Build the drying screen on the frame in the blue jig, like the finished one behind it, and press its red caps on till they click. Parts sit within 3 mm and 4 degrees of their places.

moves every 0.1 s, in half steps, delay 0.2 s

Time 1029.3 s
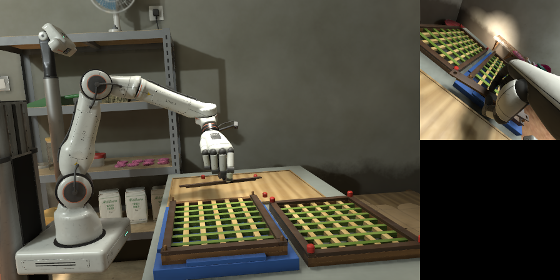C508 R506577529504599485515484402004t525548655i525583657m509564589r485560579l469560572e402487534

R480520475497512503500
R490514488
R496504495498502501500
hold
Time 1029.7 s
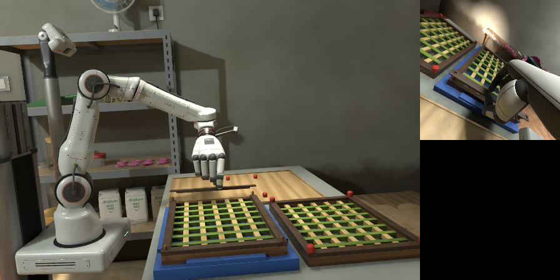C508 R502580523502599483506483402004t525548655i525583657m509564589r485560579l469560572e402487533

hold
R499506498494500499500
R497512497492500496500
R496512498
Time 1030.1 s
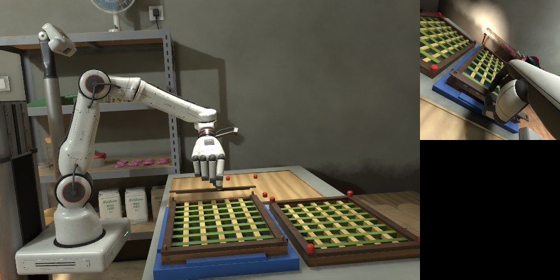C508 R502581522502598480505480402004t525548655i525583657m509564589r485560579l469560572e403487534

R499508498497500500500
R499508498
R499508498
R497504497
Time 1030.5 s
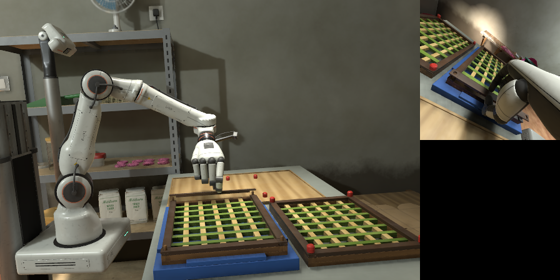C508 R502583522503598478505478403004t525548655i525583657m509564589r485560579l469560572e404487534

R498502494
R499502493
R499502493503500500500
R499502496504500499500
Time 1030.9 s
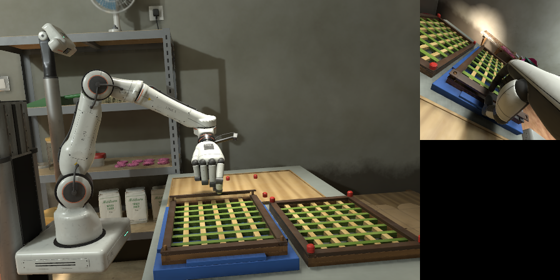C508 R502584522503598478505478403004t525548655i525583657m509564589r485560579l469560572e404487534

R497500497507500499500
R499504498514500501500
R499508498520500502500
R497512497520500502500
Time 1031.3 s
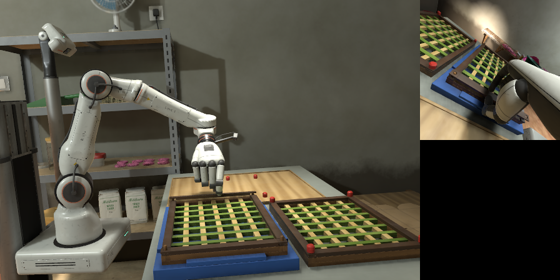C508 R502585522502599486505486401004t525548655i525583657m509564589r485560579l469560572e403487533

R497512497516500500500
R499506498510500499500
hold
hold
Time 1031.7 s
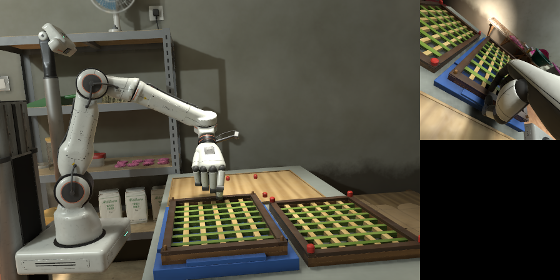C508 R502587522502600496506496400004t525548654i525583657m509564589r485560579l469560572e401486531

Rt501506498i501495498
Rt500502499i500498499
Rt500499500i500501500
Rt500498500
R499500498t500497500i500502500
R499496498t500497500i500503500
R499484498t500497500i499504500
R500472500t500499500i499504500m500499503r500499502l500499502
R500456500m500499508r500499505l501497504
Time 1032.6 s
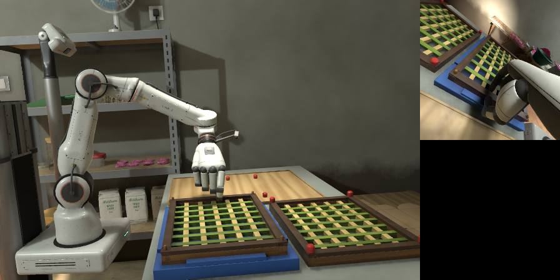C508 R502587522502600496506496400009t524545654i525586657m509564589r485560579l469560572e401486531

R501444502i500500499m500499508r500498505l501497508
R507440505m500500509r500498509l501499504
R513446510m500500508l500500502
R520468515m500500503r500500505l501500502
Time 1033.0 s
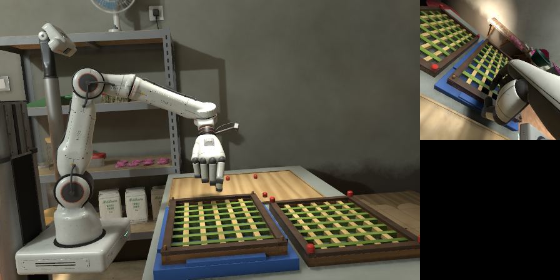C508 R502575523502600496506496400010t524544654i525589656m509563598r486558586l469557579e398485530

R521490516m500500503r500500503
R513500513m500500503r500500503
R504500505m499500503l500500502
Rm499500502r500500502l500500502
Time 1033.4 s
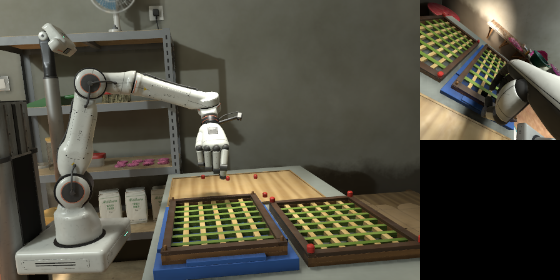C508 R506571526501600496506496400010t524544654i525589656m509562603r486557592l470557581e402486532

Rl500500502
Ri500500501l501500502
Rt500496506i499506508m500500506l501499502
Rt500481518i500524520m499502528
Rt498458522i503544521m498530559
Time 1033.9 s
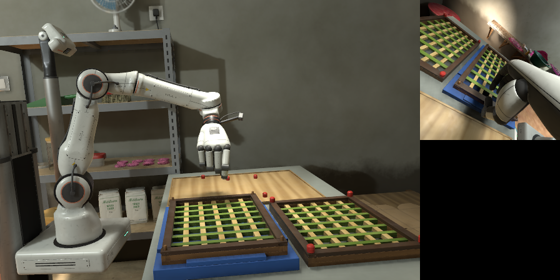C508 R506571526502600496506496400011t524544655i525591659m508562606r486557594l470556584e402486532

Rt499452515i506545512m497577564
Rt500462505i507530502m501575543
Rt499480499i506512499m502551514
Rt498491498i504507498m503524500
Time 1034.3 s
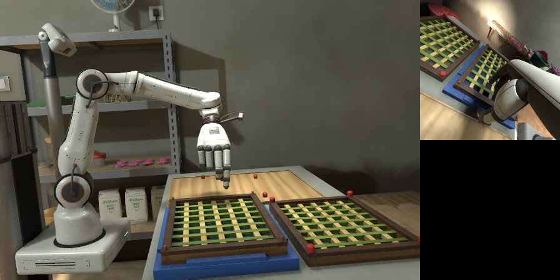C508 R506571526502600496506496400103t523499678i528638679m506610674r486557594l470556584e402486532

Rt498495499
hold
Rm500502500
Rt500505501i501501499m500496500
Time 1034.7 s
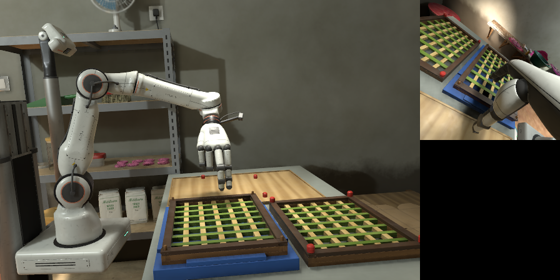C508 R506571526502600496506496400136t521485675i533643679m509649678r486557594l470556584e402486532

R503498500t500511501i501495499m500490500
R505498503t500515501i501493499m500487500
R508500506500498500500t500513500m500487500
R509500508t500512500i500493499m500487500
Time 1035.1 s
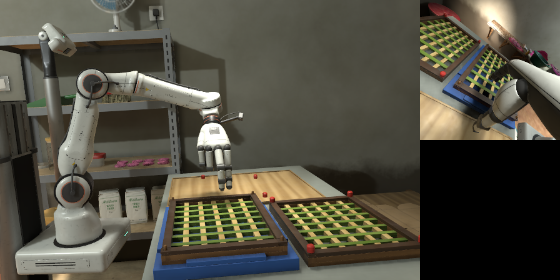C508 R507571526502600496506496400122t522495677i534637679m509640678r486557594l470556584e402486532

R512498508t500513500i500489500m500488500
R512498508502498499500t500514500i500488500m500488500
R513498510502496499500t500512500i500488500m500488500
R516498513t500510500i500488500m500488500
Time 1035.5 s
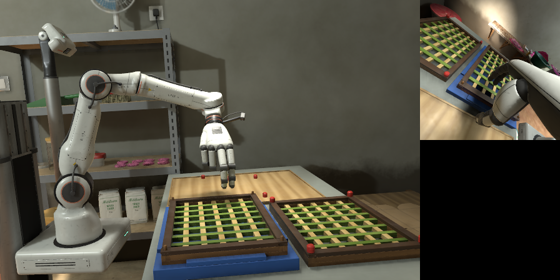C508 R510571528501600496507496400097t522509677i534628678m509626678r486557594l470556584e405487533

R520500515500496500500t500510500i500488500m500488500
R520500515t500509500i500488500m500488500
R521498516502496499500t500509500i500488500m500488500
R523498518502496499500t500509500i500488500m500488500
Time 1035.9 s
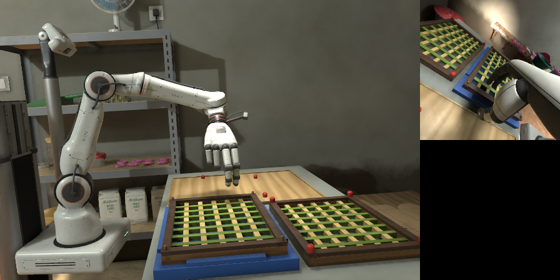C508 R514571532502600496510496401065t522524677i534611678m509609678r486557594l470556584e408489535

R524498519502496499500t500509500i500488500m500488500
R527498519500496500500t500509500i500488500m500488500
R528498521500494500500t500510500i500493500m500495500
R528500521503494500500t500509500i500494500m500495500
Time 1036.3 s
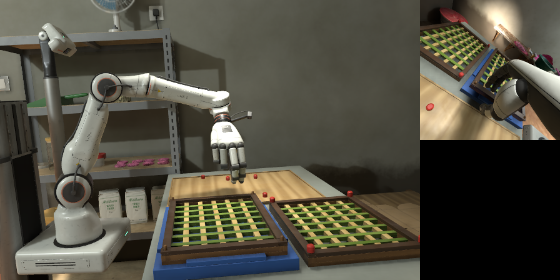C508 R520571536502600497513497401039t522534677i534596678m509594678r486557594l470556584e413491537

R528498521t500501500i500498500m500499500
R528498521502496499500t500504499i499495499m500495499r500500497l500500498
R528498521502494499500t499500500i500499500m501500500r500499500l500500501
R527498519502494499500t500505499i500498499m500498499r500500499l500500499
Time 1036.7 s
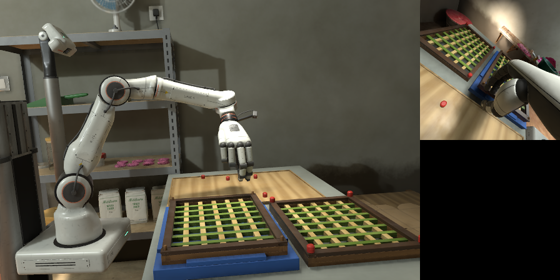C508 R526571541501600498516498401028t522541677i534591678m509590678r486557594l470556584e419494539

R528498521502494499500t500500501i500501500m500501500r500500501l500500501
R528498521502494499500t500502500i500499500m500499500
R528498521502496499500t500505499i500497500m500497500r500501498l501500498
R528500521502496499500t500501500i500500501m500500501r500500501l501500501
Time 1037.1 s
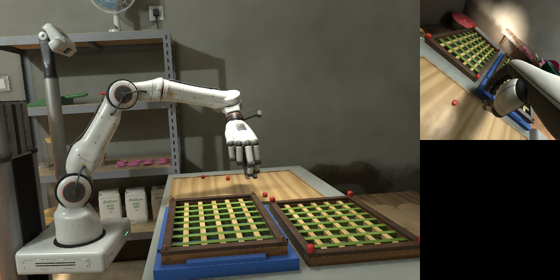C508 R533571546501600498521498402025t521543677i533589678m509589677r486557593l469556584e424497542

R527504519502494499500t500499500i500501500r500500501
R527506519502494499500
R525512521502496499500m500501500
R523516518502496499500
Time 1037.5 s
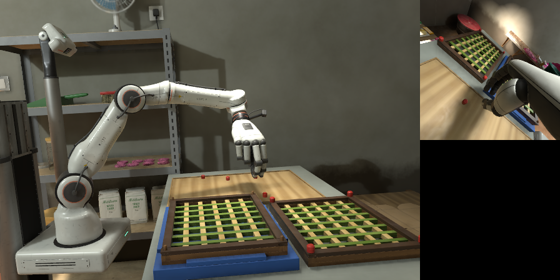C508 R539572551501600499524499403023t521544676i533588678m509588678r486557594l470556585e430502545

R519520513502496499500
R515520511502496499500
R509522508502496499500
R507524505502496499500
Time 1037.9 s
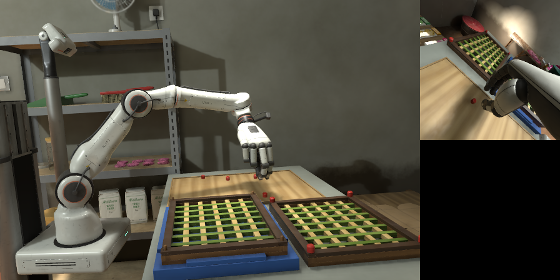C508 R544576555501600499527499404024t521544676i534589678m509589678r486557594l470556585e434506547

R505522503502496499500
R503520503502496499500
R501516502
R500514500500498500500
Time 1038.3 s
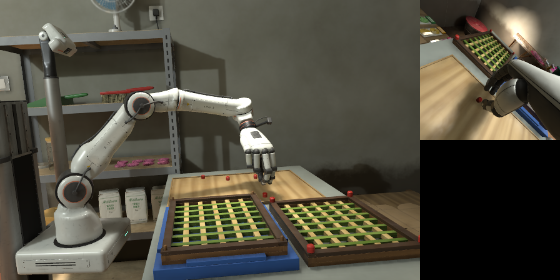C508 R546582556501600500529500404024t521544676i534589678m509589678r486557594l470556585e435507548

R499514498500498500500
R499514498
R499510498
R499506498
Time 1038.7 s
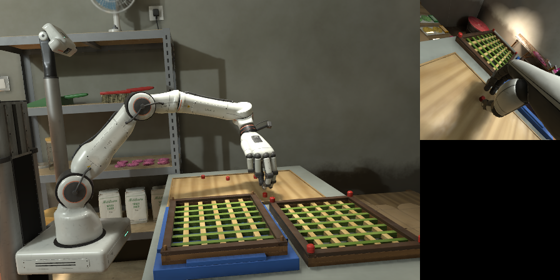C508 R546586557501600500531500405024t521544676i534589678m509589678r486557594l470556585e435507548

R497502497
R497500497
hold
hold
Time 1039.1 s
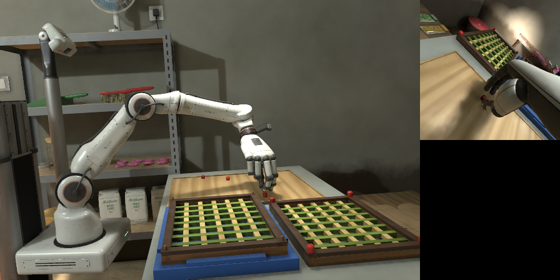C508 R546587556501600500531500405024t521544676i534589678m509589678r486557594l470556585e435507548

R499514498501498502500
R497530497
R497530497
R497516500
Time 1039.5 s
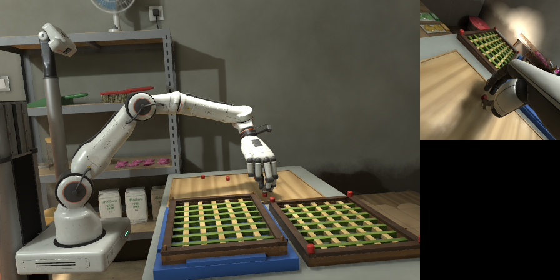C508 R546591556500600501532500405024t521544676i534589678m509589678r486557594l470556585e436507548

R497504500
hold
hold
R499498498t500502500i500498500m500497500
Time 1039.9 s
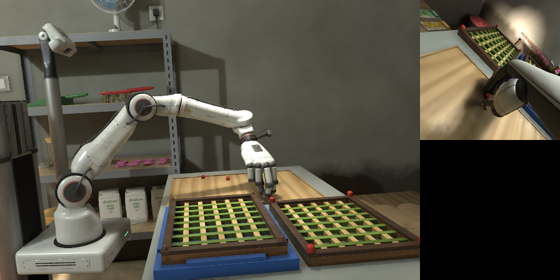C508 R546593556500600501532501405024t521544676i534589678m509589678r486557594l470556585e436508548

Rt500504500i500496500m500495500
Rt500504500m500495500
Rt500504500i500496500m500495500
Rt500504500i500496500m500495500
Ri500496500m500495500
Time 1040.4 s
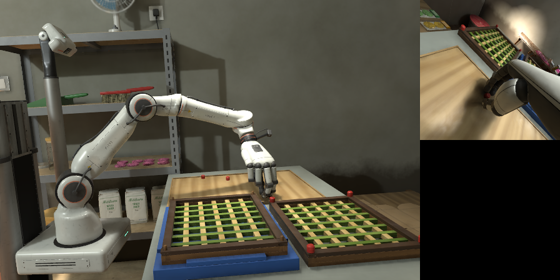C508 R546593556500600501532501405016t522547676i534585678m509584678r486557594l470556585e436508548

Rt500504500i500496500m500495500
Rt500499500i500495500m500500499
Rt500501500i500499500m500498499
Rt500506498i499499499m500497498r500500499l500500499
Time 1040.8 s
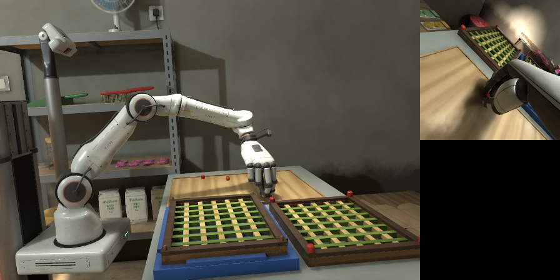C508 R546593556500600501532501405010t522549677i534581678m509580679r486557594l470556585e436508548

Rt501511497i499498499m500495499r500500496l500500496
Ri499497499l501500496
Rr500500496l501501496
Rm499495498r500500496l501501496
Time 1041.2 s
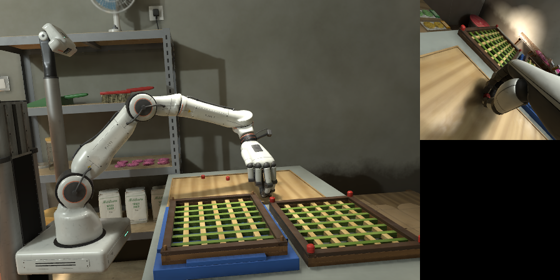C508 R546593556500600501532501405009t522550676i533581678m509580678r486557592l470556583e436508548

Rt500508498r500500496
Rr500501496l500501497
Rr500501496l500501497
R499496498
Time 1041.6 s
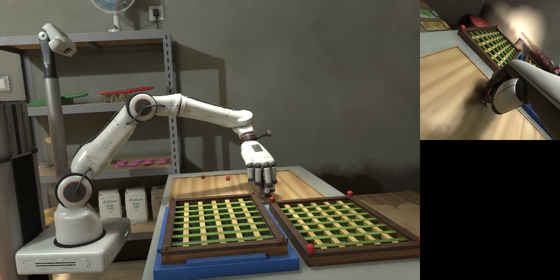C508 R546593556500600501532500405008t522550676i533581678m509579678r486557587l470557578e436508548

R499482498r499501496l500501497
R497466497
R498448491499498498500
R497438481499494498500i499496498r500502498l500501498
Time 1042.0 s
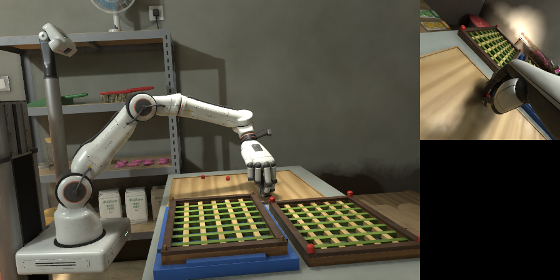C508 R546591556500600501532500405008t522550676i533581678m509579678r486558582l469558575e436507548

R495434457499492498500
R492438431497490500500
R491452414496488498500t500509497r500502499
R488468404496488498500t500510497i499495499
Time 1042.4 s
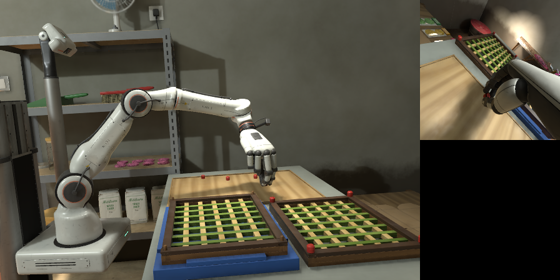C508 R545577547501600499537499407008t522550677i533581678m509579678r486560580l469559572e430501543

R488484401496488498500t500511496m500494497
R488490398496488498500t500512496i499494498
R488494398496490498500
R487496397495490497500t499511497
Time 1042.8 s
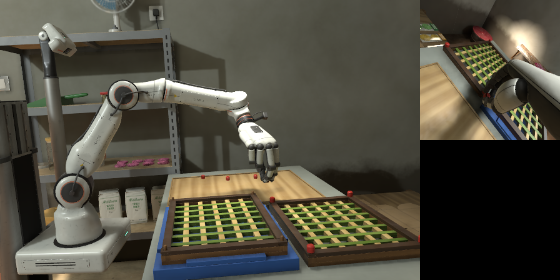C508 R543572526502600496546496411008t522551676i533581678m509579678r486561580l469559572e422494534

R487498397495488497500
R488498398495488497500
R487498397495488497500
R487498399496490495500
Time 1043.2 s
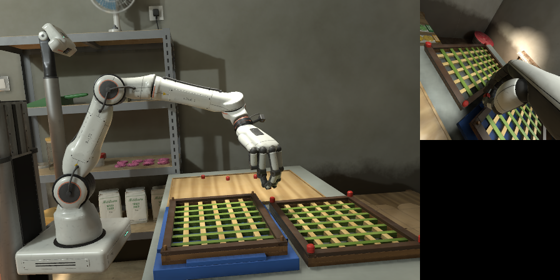C508 R542572506504600494553493416008t521551676i533581678m509579678r486561580l469559572e415491527

R488498398496490495500
R489500400497488497500
R488498398495488497500
R488498398495490497500
